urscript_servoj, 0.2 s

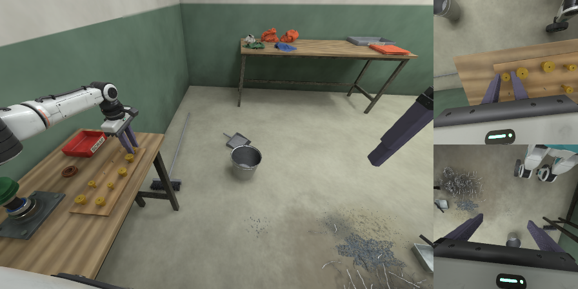R joints 133 59 -109 106 -64 102 -134, 400 -300 325, 0 0 -100, 0 100 0, 128. L joints 79 50 -89 51 89 -80 98, 557 477 48, 0 0 -100, -99 -11 1, 30. Torso joints 374. Base. Camera 150 17 547, 70 15 -70, 21 -98 0
servoj([2.3180, 1.0295, -1.8993, 1.8460, -1.1239, 1.7782, -2.3399]) # right
rq_move(0) # right
servoj([1.3800, 0.8673, -1.5457, 0.8891, 1.5553, -1.4043, 1.7051]) # left
rq_move(196) # left
set_torso([0.374])
set_base([0.000, 0.000, 0.0000])

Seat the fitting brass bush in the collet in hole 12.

servoj([1.3793, 0.8664, -1.5458, 0.8888, 1.5552, -1.4039, 1.7052]) # left
rq_move(255) # left
